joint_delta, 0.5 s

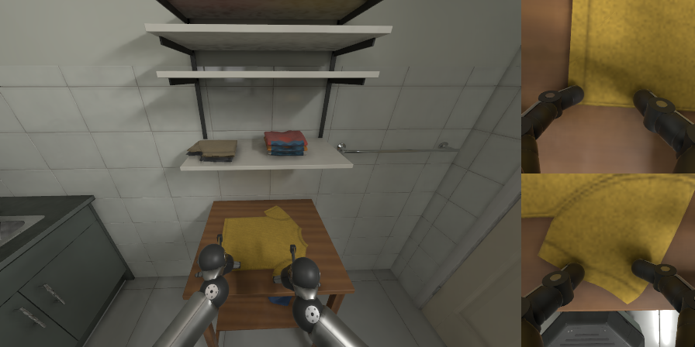R joints 11 19 -42 118 49 -95 85, 515 -131 798, 45 1 -89, 2 -100 0, 39, tips 0 -29 145, 23 102 129, 0 28 146, -23 102 129. L joints 16 10 -38 106 48 -92 81, 575 113 799, 46 -1 -89, 0 -100 1, 41, tips 0 31 145, 23 -102 129, 0 -28 146, -23 -102 129. Torso joints 698. Base. Head -3 29. Camera 144 -5 1452, 88 -5 -48, -5 -100 0

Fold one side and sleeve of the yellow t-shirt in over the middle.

R498497502496500503497511t500495501i500500500m500506501r500500500 L495493506493498508494501t500501500i500499500m500499500r500499500 B500500500
